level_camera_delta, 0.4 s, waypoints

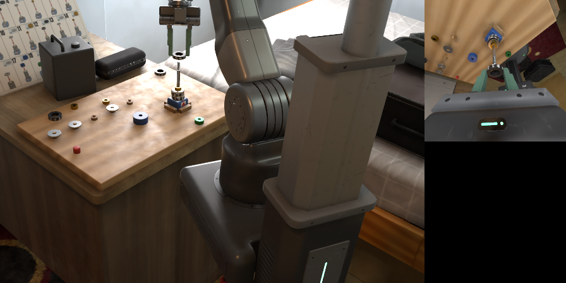R -55 597 1334, 3 90 -43, 100 0 7, 36. Base. Camera 797, 3 55 83, 100 -6 0

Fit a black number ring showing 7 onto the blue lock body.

R500542500500500500490 B500500500
